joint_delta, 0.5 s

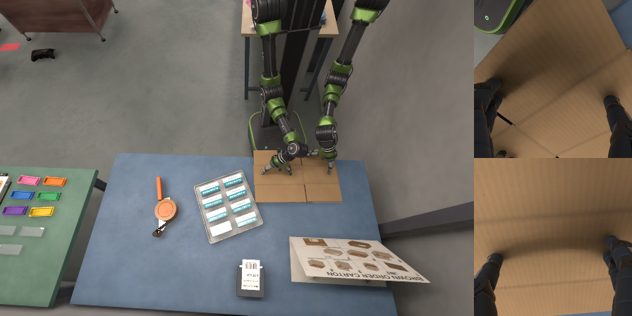R joints -8 18 77 -39 -99 -78, 585 -220 809, 10 2 -99, 13 99 3, 126, tips 0 -75 145, 12 74 147, -12 74 147. L joints -28 15 80 -33 -75 -111, 569 19 804, 3 -10 -99, 81 59 -4, 126, tips 0 76 145, 12 -75 146, -12 -74 147. Torso joints 643. Base. Camera 974 -471 1910, -42 4 -91, 15 99 -3

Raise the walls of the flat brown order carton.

R509493504517503499498t500506502i500496500m500496500 L501500496511495499495t500490502i500505502m500504500 B500500500
